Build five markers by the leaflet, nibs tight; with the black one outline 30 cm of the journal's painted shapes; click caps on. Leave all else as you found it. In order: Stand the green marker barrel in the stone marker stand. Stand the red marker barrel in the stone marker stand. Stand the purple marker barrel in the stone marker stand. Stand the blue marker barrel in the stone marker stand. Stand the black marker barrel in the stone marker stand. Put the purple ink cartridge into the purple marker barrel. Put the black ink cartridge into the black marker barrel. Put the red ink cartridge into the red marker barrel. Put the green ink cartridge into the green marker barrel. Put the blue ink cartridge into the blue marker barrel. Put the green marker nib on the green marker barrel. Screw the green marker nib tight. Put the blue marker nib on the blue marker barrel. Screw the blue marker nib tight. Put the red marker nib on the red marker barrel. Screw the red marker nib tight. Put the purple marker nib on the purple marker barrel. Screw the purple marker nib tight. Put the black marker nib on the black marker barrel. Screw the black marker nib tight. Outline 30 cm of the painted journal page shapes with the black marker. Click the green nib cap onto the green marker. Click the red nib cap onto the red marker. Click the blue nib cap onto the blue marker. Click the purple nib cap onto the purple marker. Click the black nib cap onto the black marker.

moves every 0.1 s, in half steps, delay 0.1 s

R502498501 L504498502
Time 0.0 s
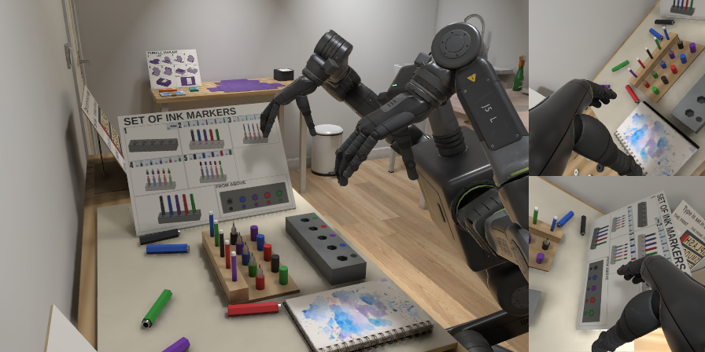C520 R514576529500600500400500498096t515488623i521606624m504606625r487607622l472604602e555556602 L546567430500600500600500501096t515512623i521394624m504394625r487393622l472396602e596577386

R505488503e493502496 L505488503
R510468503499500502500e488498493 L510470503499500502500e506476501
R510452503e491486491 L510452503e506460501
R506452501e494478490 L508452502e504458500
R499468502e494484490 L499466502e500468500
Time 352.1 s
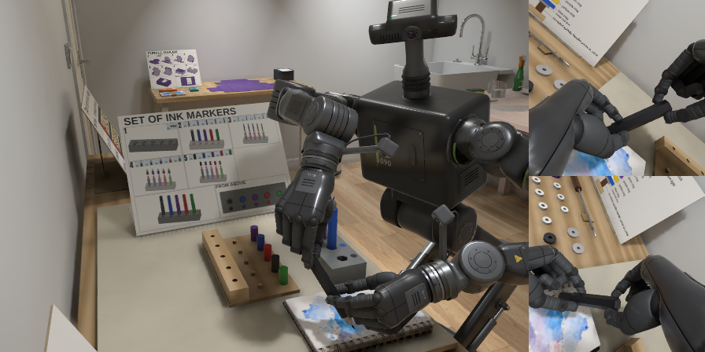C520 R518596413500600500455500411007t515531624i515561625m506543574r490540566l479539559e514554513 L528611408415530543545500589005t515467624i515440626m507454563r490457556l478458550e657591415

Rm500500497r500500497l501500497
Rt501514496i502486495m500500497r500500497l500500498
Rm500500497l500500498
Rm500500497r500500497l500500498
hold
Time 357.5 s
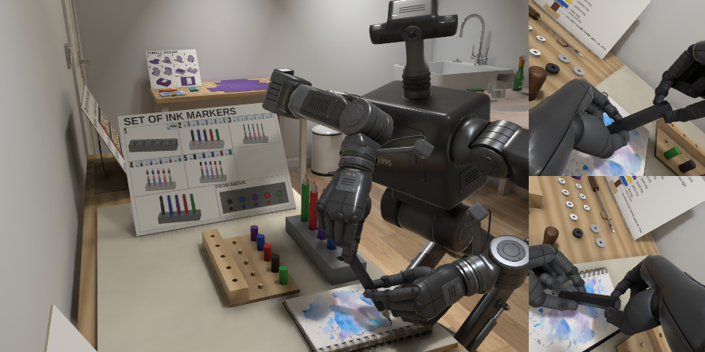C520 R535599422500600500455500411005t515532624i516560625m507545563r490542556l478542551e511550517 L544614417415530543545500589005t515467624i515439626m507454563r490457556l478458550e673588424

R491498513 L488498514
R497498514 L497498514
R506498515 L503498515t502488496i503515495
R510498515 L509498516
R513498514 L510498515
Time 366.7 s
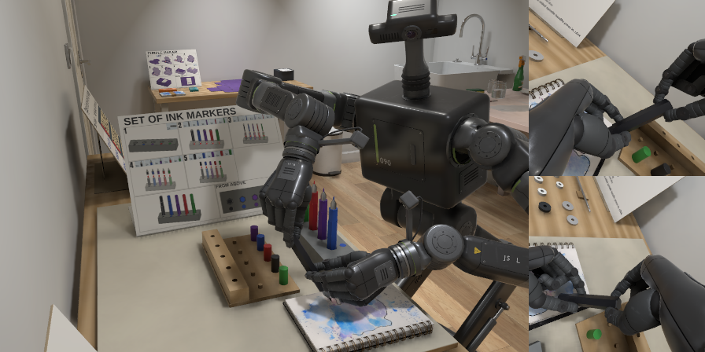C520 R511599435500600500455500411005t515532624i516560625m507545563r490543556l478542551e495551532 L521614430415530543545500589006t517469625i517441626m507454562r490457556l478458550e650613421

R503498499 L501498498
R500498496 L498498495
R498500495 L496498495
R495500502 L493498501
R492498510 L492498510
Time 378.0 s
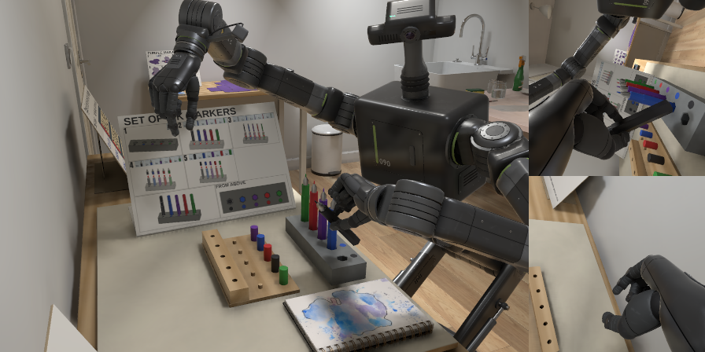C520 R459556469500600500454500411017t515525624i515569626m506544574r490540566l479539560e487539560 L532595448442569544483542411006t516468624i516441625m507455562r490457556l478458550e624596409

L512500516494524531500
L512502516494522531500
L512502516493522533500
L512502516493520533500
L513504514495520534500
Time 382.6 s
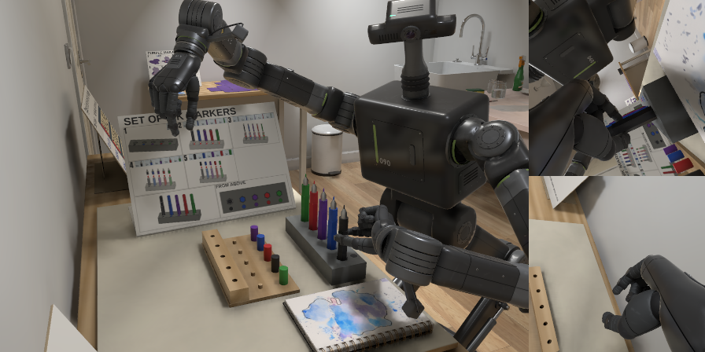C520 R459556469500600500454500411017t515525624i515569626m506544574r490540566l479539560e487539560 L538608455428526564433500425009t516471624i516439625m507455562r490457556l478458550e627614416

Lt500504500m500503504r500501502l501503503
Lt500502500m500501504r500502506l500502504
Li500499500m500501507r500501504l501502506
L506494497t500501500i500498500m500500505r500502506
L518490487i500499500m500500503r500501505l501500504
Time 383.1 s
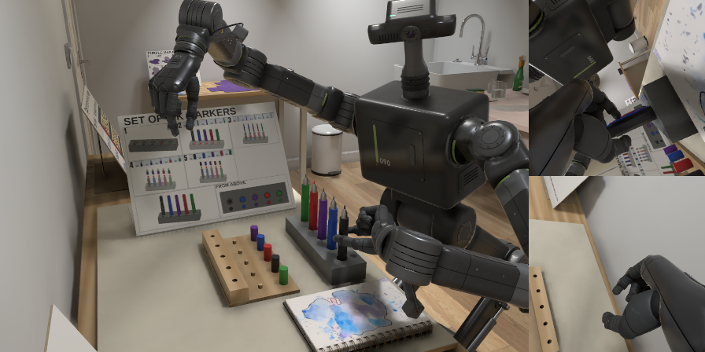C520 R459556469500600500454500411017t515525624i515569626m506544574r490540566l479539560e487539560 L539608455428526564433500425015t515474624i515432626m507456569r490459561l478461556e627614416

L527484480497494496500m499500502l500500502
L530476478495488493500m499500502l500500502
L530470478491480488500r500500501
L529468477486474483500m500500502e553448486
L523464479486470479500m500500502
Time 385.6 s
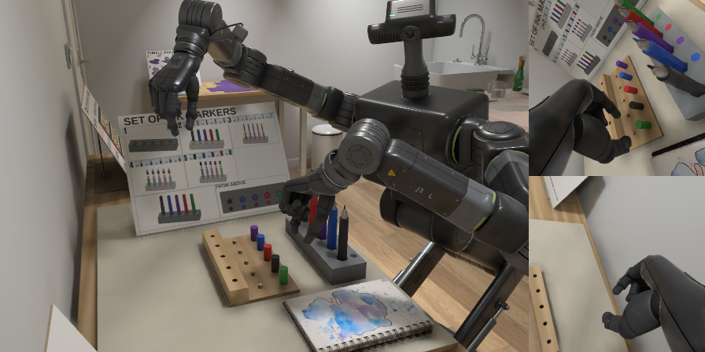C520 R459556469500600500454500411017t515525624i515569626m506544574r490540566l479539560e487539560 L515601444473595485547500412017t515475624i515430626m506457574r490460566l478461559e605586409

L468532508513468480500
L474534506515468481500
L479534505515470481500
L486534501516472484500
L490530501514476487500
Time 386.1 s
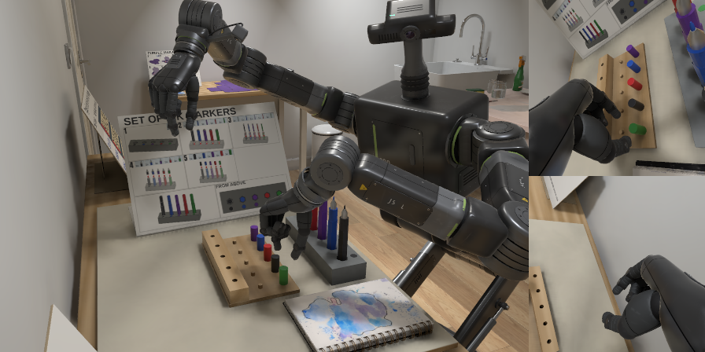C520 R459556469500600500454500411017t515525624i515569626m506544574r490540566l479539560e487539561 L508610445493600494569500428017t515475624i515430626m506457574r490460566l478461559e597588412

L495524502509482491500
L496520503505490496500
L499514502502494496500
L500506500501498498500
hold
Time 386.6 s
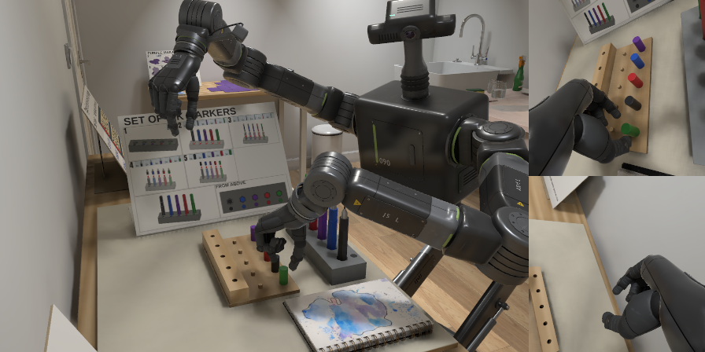C520 R459556469500600500454500411017t515525624i515569626m506544574r490540566l479539560e487539561 L507616445500600500577500437017t515475624i515430626m506457574r490460566l478461559e596591413

hold
L503508504
L503520504499502502500t500498500i500504500
L504526502t500493500i501509500
L502520501t500489500i501512500
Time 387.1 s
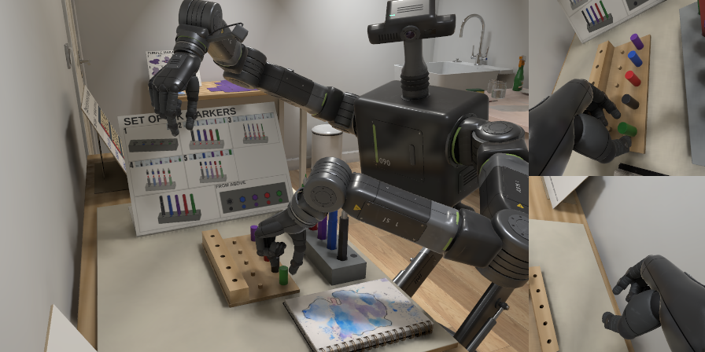C520 R459556469500600500454500411017t515525624i515569626m506544574r490540566l479539560e487539561 L507619445500600500577500436015t515475624i515432626m506457574r490460566l478461559e597592413

L502510501t500490500i501506500
Lt500497500i500505500
Lt501492497i502511496m500500499r500500499l500500499
Lt502482493i504522491m500500497r500500497l501500497
Lt503473488i506530485
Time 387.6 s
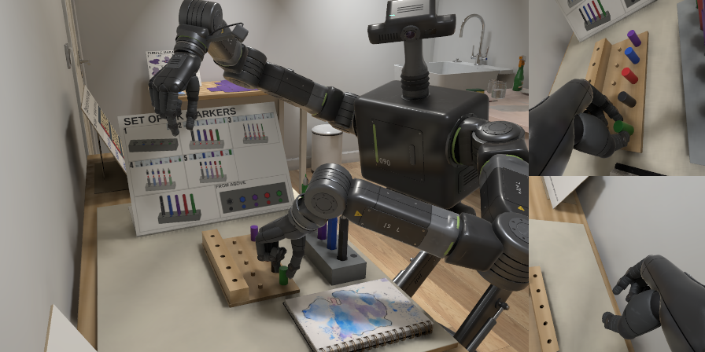C520 R459556469500600500454500411017t515525624i515569626m506544574r490540566l479539560e487539561 L507621445499600500577500436004t515468624i516440626m506457573r490460565l478461559e597593413

Lt503476490i503524489m500500497r500500497
Lt503485495i500515494m500500497r500500497l501499497
L502492501t503489497i501511496m500500497
L502478501m500500497r500500497e496486498
L502460508500498500500m500500497r500500497l500500498e495478497
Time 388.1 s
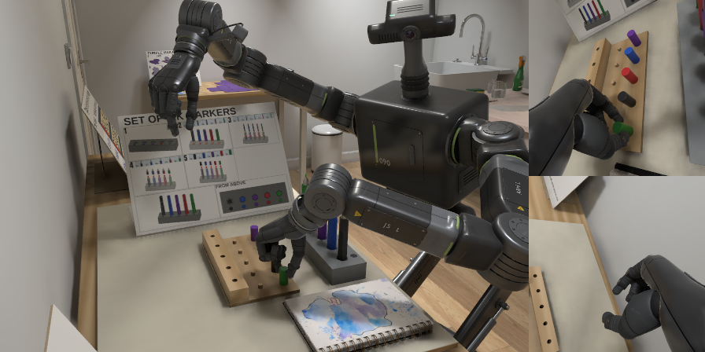C520 R459556469500600500454500411017t515525624i515569626m506544574r490540566l479539560e487539561 L507621445500600500577500436004t515468624i516442625m506457568r490460561l479460554e597593413

L506446522500494500500m500500497l500500498e493474496
L512436541500490500500e492472498
L516432561500486500500i502511496m500500497r499499498l500499498e489468499
L521430578500482500500
L524434586500482500500t502486496i502512496m500499498
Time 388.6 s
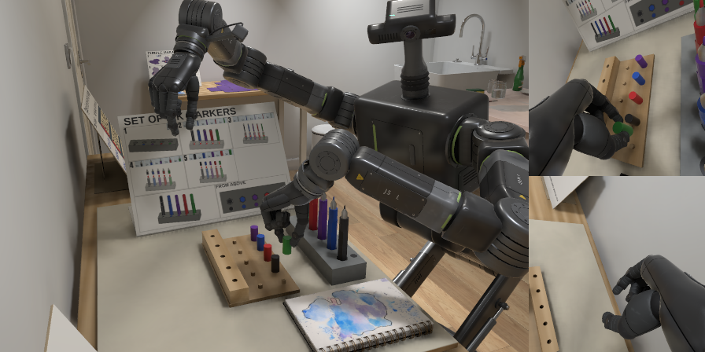C520 R459556469500600500454500411017t515525624i515569626m506544574r490540566l479539560e487539561 L510606454500600500582500442004t515469624i516442625m506456564r490459557l479460552e596587412

L524434589500482500500t503483494i503515494r500498499l500499499
L525436591500482500500t503480493i503518493m500499499
L526438594501482498500t503478492i503521491
L526442594501482498500t503476490i503524489
L526446594503482499500t504473489i505526488
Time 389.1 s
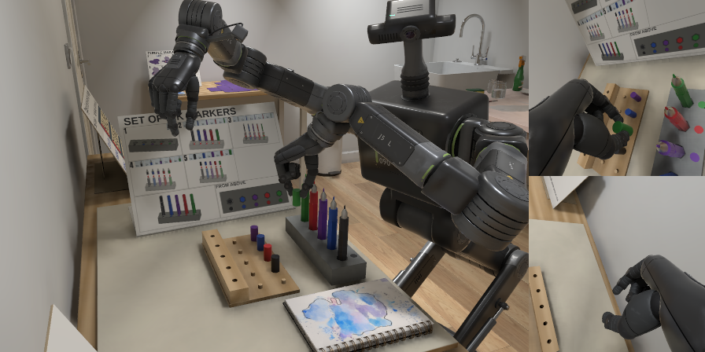C520 R459556469500600500454500411017t515525624i515569626m506544574r490540566l479539560e487539560 L516591477500600500590500456004t515467624i516442625m506455563r490458556l478458551e588576415

L527450592502482501500
L525460584500484500500i504526487
L521474573500486500500
L517494553500490500500e473472524
L510508531500494500500t504477491i504523490e487488511
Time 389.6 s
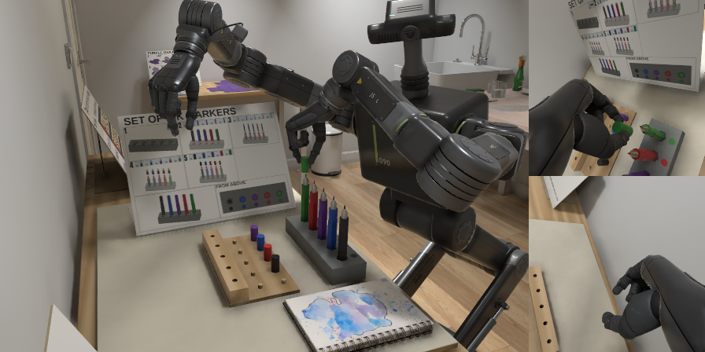C520 R459556469500600500454500411017t515525624i515569626m506544574r490540566l479539560e487539560 L521582498500600500595500469003t515467624i517442625m506455563r490458556l478458551e576564423

L505514512t503485495i502515495r500499499
Lt502489496i501510496
Li502511496
Lt501489497
hold
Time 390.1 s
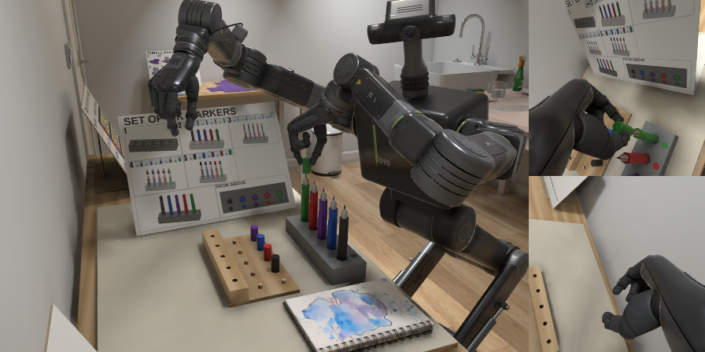C520 R459556469500600500454500411017t515525624i515569626m506544574r490540566l479539560e487539560 L522584500500600500596500471004t516468623i516441625m506455563r490457555l478458550e574562424

hold
hold
L503498499
L504500497
hold
hold
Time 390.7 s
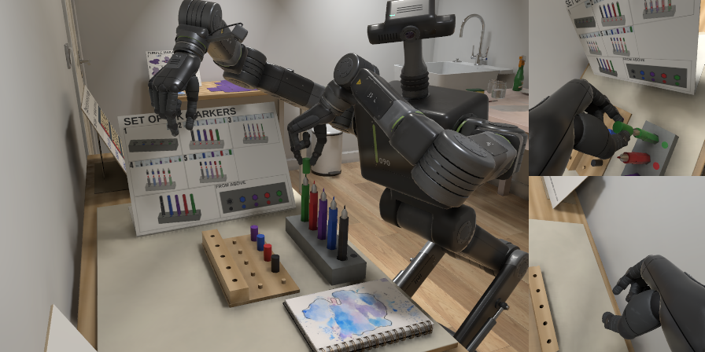C520 R459556469500600500454500411017t515525624i515569626m506544574r490540566l479539560e487539560 L522584500500600500596500471004t516468624i516441625m506455563r490457555l478458550e574562424

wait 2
L501498503502500501500
L500500504
L500504504
L501508503
L502510501
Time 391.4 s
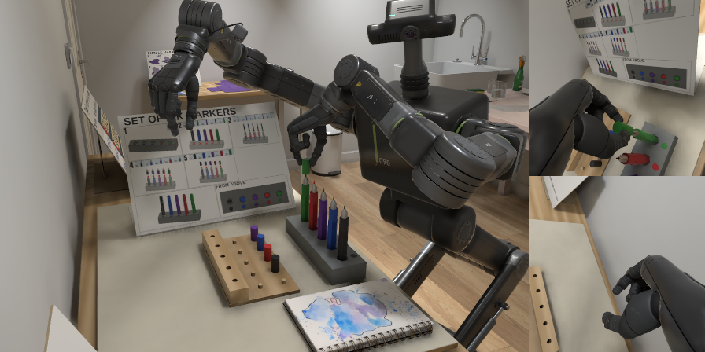C520 R459556469500600500454500411017t515525624i515569626m506544574r490540566l479539560e487539560 L522584500500600501596501471004t516468624i516441625m506455563r490457555l478458550e574563424

L502510501
L502510501t500488496
L502510501
L502508501
L502508501
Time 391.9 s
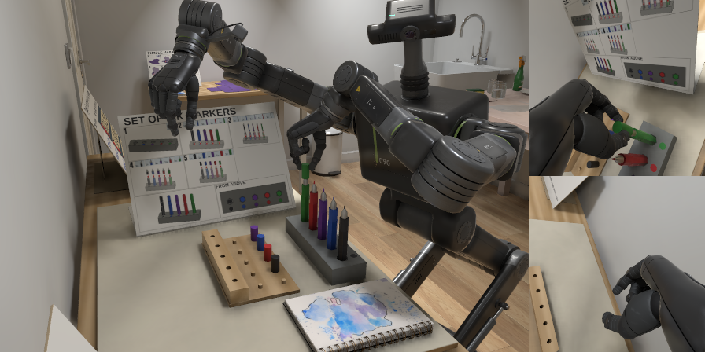C520 R459556469500600500454500411017t515525624i515569626m506544574r490540566l479539560e487539560 L522587501500600501596501471004t516468624i516441625m506455563r490457555l478458550e574565424

L502508501
L503510499
L503510499
L502508501
L502506501
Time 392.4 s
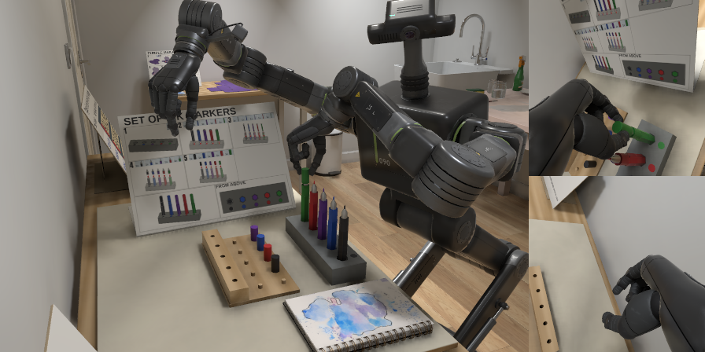C520 R459556469500600500454500411017t515525624i515569626m506544574r490540566l479539560e487539560 L522590500500600501596501471004t515468624i516441625m506455563r490457555l478458550e574567423

L502506501
L502506501
L502508501t501487496i502513495
L502510501t502484495i503516494
L502510501500500500500t502482494i503519493
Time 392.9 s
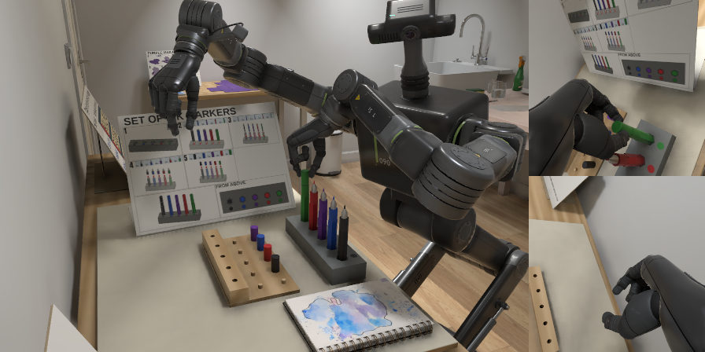C520 R459556469500600500454500411017t515525624i515569626m506544574r490540566l479539560e487539560 L521591501499600501596501471004t515467624i516441625m506455563r490457555l478458550e574568423

L503508499t502479492i503521491
Lt503476491i504523490
L503506499t504473489i505525488
hold
hold
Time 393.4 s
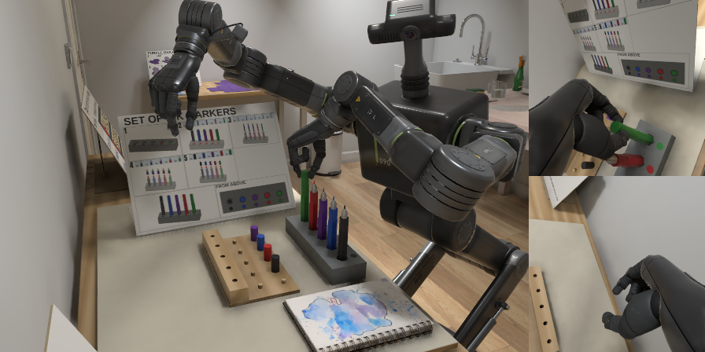C520 R459556469500600500454500411017t515525624i515569626m506544574r490540566l479539560e487539560 L521592501499600501596501471003t515467623i516442625m506455562r490457555l478458550e574568423

L503504499t501486495i502513495
L503502499t500501500i500500501
L503500499i500499500
Lt500502500i500499500
Lt500502500i500499499
Lt500502500i499498500
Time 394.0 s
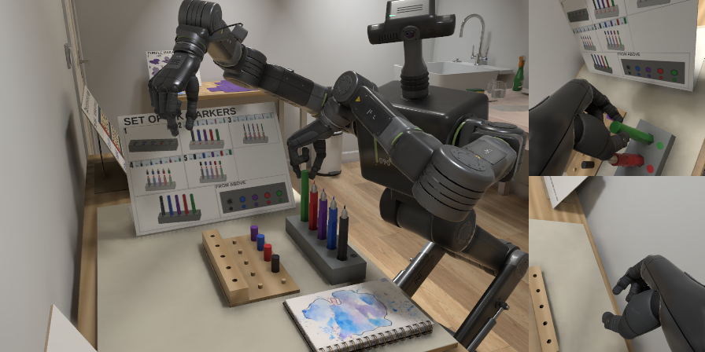C520 R459556469500600500454500411017t515525624i515569626m506544574r490540566l479539560e487539560 L521592501499600501596501471006t515469624i516440625m506455562r490457555l478458550e574568423

Lt500507500i499491500m500501504r500502504l501502502
Lr500501503l500502505
L502498501t500504501m500501508r500502507l500501504
Lr500501504l500501506
hold
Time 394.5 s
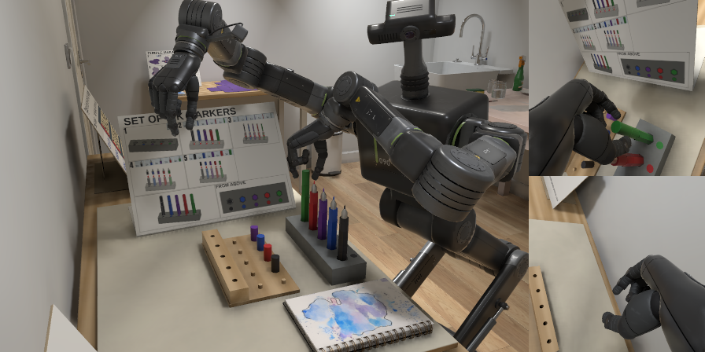C520 R459556469500600500454500411017t515525624i515569626m506544574r490540566l479539560e487539560 L522592501499600501596501471017t515476624i515431625m506457569r490459561l478460555e574568423

L502492501m500499503r500500502l501501504
L502480501m500500502r500500502
L498464495500502500500m500500502
L493454484500508500500m500500502r500500502
L480468466500514500500
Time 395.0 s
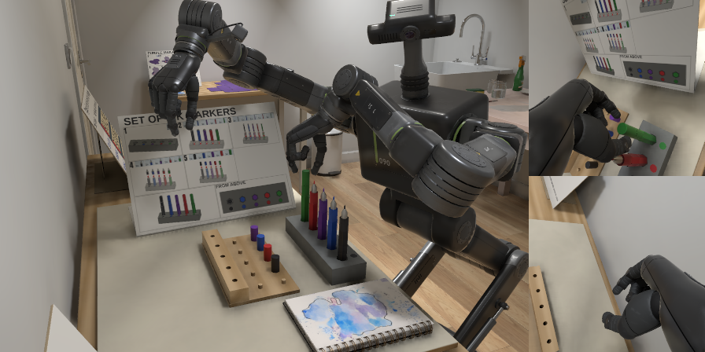C520 R459556469500600500454500411017t515525624i515569626m506544574r490540566l479539560e487539560 L521588500499600501595501470017t515475625i515431625m506457573r490459564l479461559e574566424

L465498444500522500500r500500502
L454530429500526500500
L453552424500528500500
L454562427499526502500
L457566433499526502500
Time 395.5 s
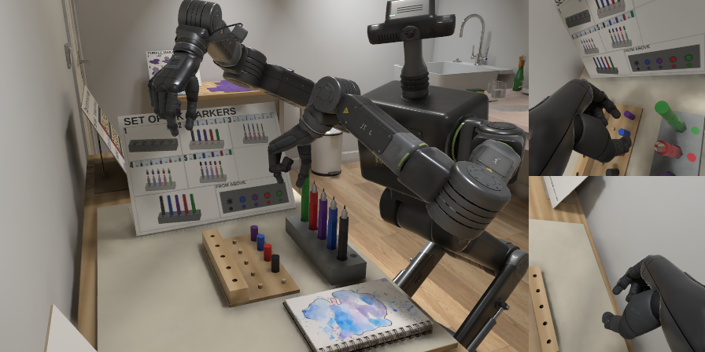C520 R459556469500600500454500411017t515525624i515569626m506544574r490540566l479539560e487539560 L511592485500600501587500451017t515475625i515431625m507456574r490459566l479461559e579574419

L459568438499528502500
L462570440497528501500e507542499
L468566450498524499500e504534502
L476558464500518500500
L485546478499514502500
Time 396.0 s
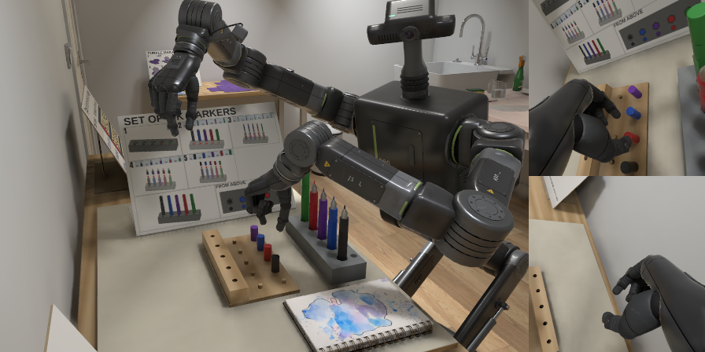C520 R459556469500600500454500411017t515525624i515569626m506544574r490540566l479539560e487539561 L501610470500600500574500433017t515475625i515431625m507456574r490459566l479461559e583586418

L495532488499510502500
L500518496
L501508498
hold
hold
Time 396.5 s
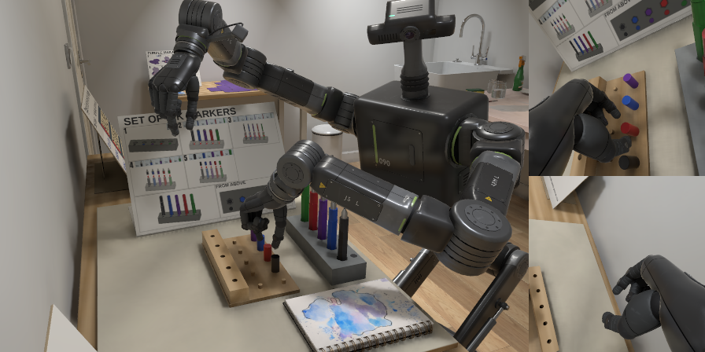C520 R459556469500600500454500411017t515525624i515569626m506544574r490540566l479539560e487539561 L500616467500600500570500429017t515475625i515431625m507456574r490459566l479461559e583590419

hold
hold
hold
L503496504
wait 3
L500510500
L500522500t500496500i500502500
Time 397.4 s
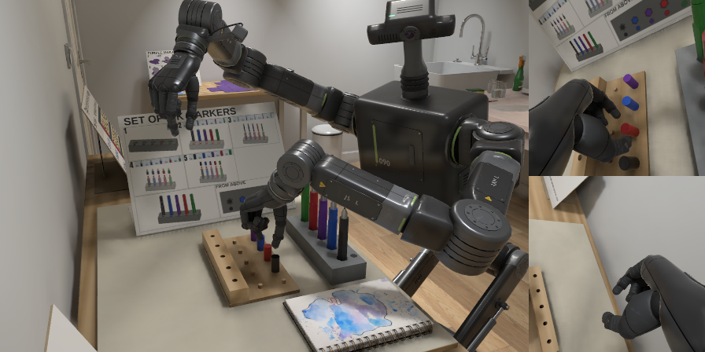C520 R459556469500600500454500411017t515525624i515569626m506544574r490540566l479539560e487539561 L500616467500600500570500429017t515475625i515431625m507456574r490459566l479461559e583590419

L502528501t500491500i501508500
L502522501t500488500i501511500
L502512501t500499499i500505500
Lt501491498i501508498m500500499r500500499l500500499
Lt502481493i503517494m500500497r500500497l500500498
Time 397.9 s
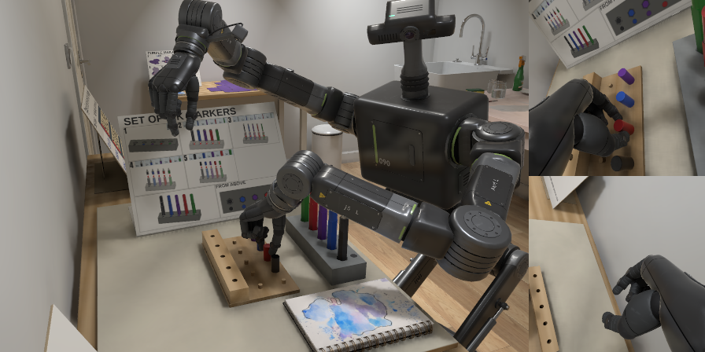C520 R459556469500600500454500411017t515525624i515569626m506544574r490540566l479539560e487539561 L499621467500600500570500429006t515469625i515438626m507456574r490459566l479461559e583593419

Lt504470488i505525488l501500497
Lt503472488i505526488m500500497r500500497
Lt503472488i505527488m500500497r500500497l501499497
Li505526488m500500497
L502492501m500500497r500500497l500500498
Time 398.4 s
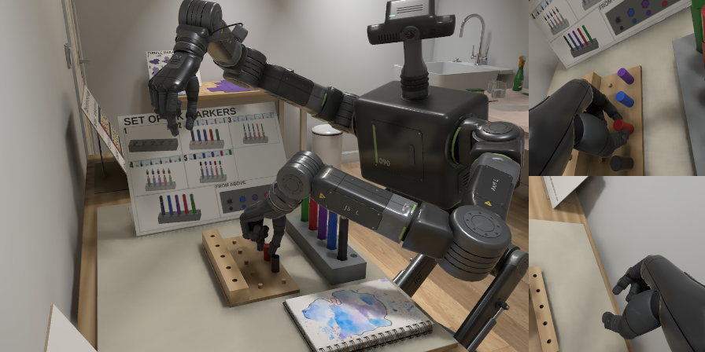C520 R459556469500600500454500411017t515525624i515569626m506544574r490540566l479539560e487539561 L499622467500600500570500429002t515465624i516440625m507456570r491459562l479461555e584593419

L502480501m500500497r499500497l500500498
L505464503500498500500
L510448508500494500500m500500497r500499497l500499498
L519436515500486500500
L532426525500480500500e507456488
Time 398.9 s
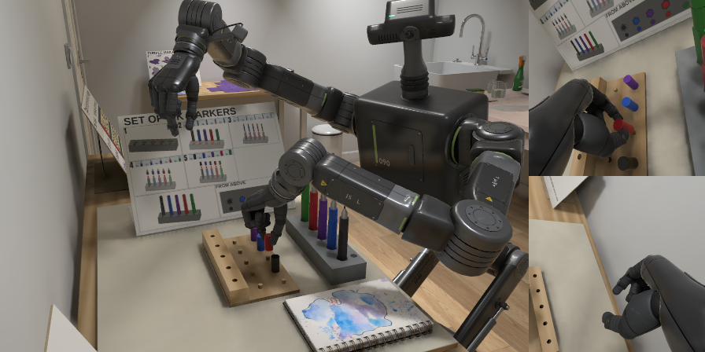C520 R459556469500600500454500411017t515525624i515569626m506544574r490540566l479539560e487539561 L501614468500600500572500431002t515465624i516440625m507456565r490459558l479460552e583590419

L543422535500474500500m500499498r499499499l500499499
L550418541500472500500
L556420544500472500500
L557424545501472498500r500499499l500499499
L557428545501472498500
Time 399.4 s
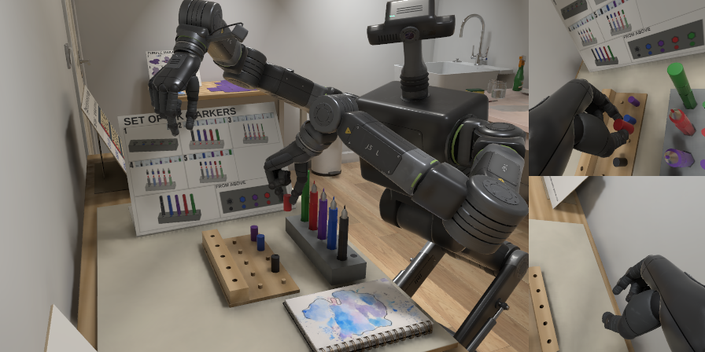C520 R459556469500600500454500411017t515525624i515569626m506544574r490540566l479539560e487539561 L512595477499600500586500449003t515465624i516440625m507455563r490458557l478459551e585578416

L556432547501472498500
L552446542500476500500
L548462538500480500500
L535486528501486498500
L519506515501492498500
